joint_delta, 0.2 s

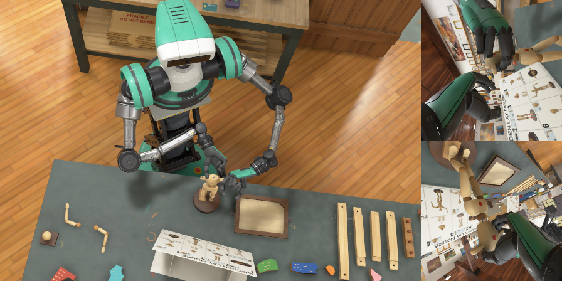R joints 55 27 -85 126 -19 -96 -41, 445 -28 1163, 87 -48 13, 46 68 -58, 53, tips 15 11 124, 24 82 125, 6 77 125, -10 43 56, -22 42 51. L joints 56 41 -56 92 -55 45 57, 537 4 1178, 65 -61 -46, 58 78 -23, 44, tips 15 -17 124, 24 -76 125, 7 -76 125, -10 -41 66, -22 -39 60. Torso joints 408. Base. Camera 980 -490 2926, -36 27 -90, 41 91 11

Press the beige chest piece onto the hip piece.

R499501500501500500500485t502524497i499486498m499490498r500500500l501500500 L556519456525475505642501t500500500i500500500m500500500r500500499l501500500 B500500500
